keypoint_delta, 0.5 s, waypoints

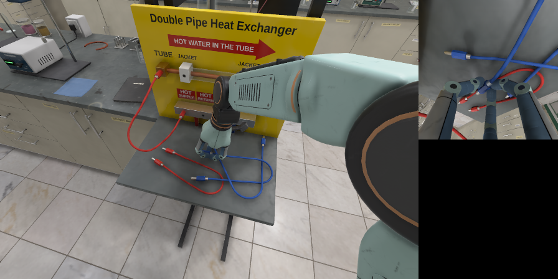R -2 492 372, -22 97 6, -14 3 -99, 10, tips 0 -16 147, 9 8 143, -4 9 142. Base. Head 14 49. Camera 1459, 0 75 66, 100 0 0

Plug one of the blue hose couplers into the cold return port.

R537465483538499528495499542t500527484i478484482m518483484 B500500500
